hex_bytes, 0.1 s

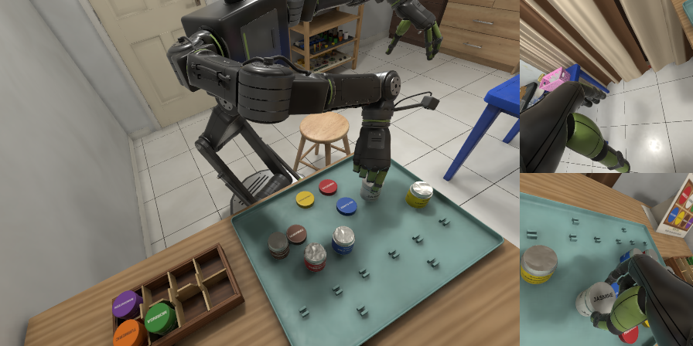R 208 500 398, 0 100 1, -27 1 -96, 30, tips 15 16 124, 15 77 125, 6 45 62, -10 43 56, -22 42 51. L 403 361 765, 0 100 0, -78 0 63, 96, tips 15 12 123, 21 -106 124, 4 -106 125, -13 -107 122, -28 -104 102. Base. Camera 570, -12 73 68, 99 17 0

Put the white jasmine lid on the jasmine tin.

8057FD803800800800D9A800800800800800800800800800800800800800800800800800800800800800000800800800800800800800800800800800800800800800800800800
